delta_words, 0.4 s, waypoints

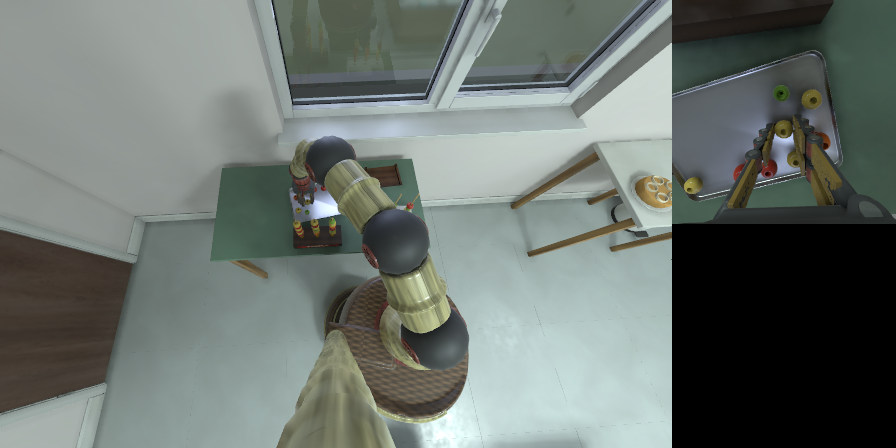R -136 1057 525, 0 100 1, -100 0 1, 29. Base. Camera 1082, 0 93 36, 100 0 0

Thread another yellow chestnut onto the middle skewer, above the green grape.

R up 2 close 5
